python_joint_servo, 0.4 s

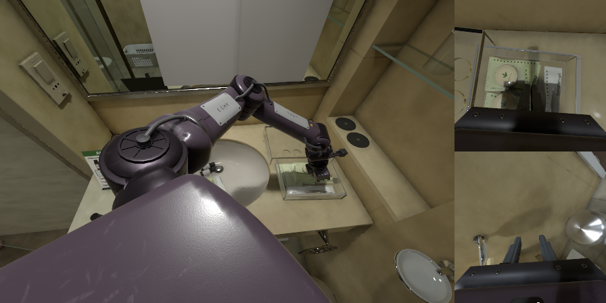R joints -46 37 -38 132 66 -23 -92, 297 -257 887, 77 -28 -58, -61 -4 -79, 36. L joints 79 30 -112 68 -36 -3 -82, 637 153 834, 36 -22 -91, -52 -85 1, 3. Torso joints 794. Base. Head 57 52. Camera 95 63 1497, 33 51 -79, 84 -55 0
right.servo_j([-0.810, 0.646, -0.671, 2.305, 1.153, -0.403, -1.604])
right.gripper.move(0.036)
left.servo_j([1.373, 0.530, -1.962, 1.190, -0.621, -0.045, -1.427])
left.gripper.move(0.003)
torso.move(0.794)
base.move(0.000, 0.000, 0.000)
head.move(0.993, 0.909)

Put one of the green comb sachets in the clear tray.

left.servo_j([1.371, 0.529, -1.962, 1.188, -0.618, -0.047, -1.427])
left.gripper.move(0.028)
base.move(0.000, 0.000, -0.001)
